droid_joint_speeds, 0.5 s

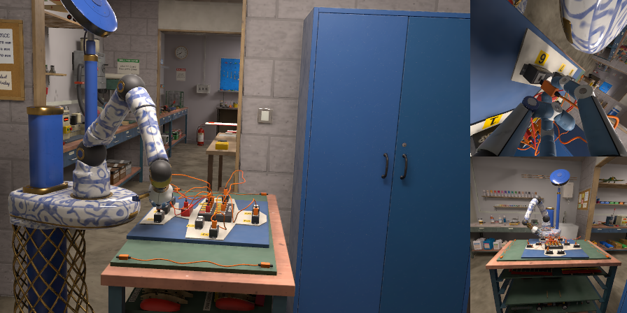R joints 14 35 -8 116 34 74 -156, 353 22 98, -37 65 -66, -19 65 74, 21, tips 0 27 101, 20 2 149, -8 1 145. Torso joints 573. Base. Camera 1186 -1442 555, -34 93 -15, 93 35 4

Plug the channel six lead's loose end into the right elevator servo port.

[-0.08, 0.05, 0.01, -0.07, -0.09, 0.04, 0.10, 0.96, 0.000, 0.000, 0.000, 0.000, 0.000, 0.000, 0.000, 0.000, 0.000, 0.000, 0.000, 0.000, 0.000]
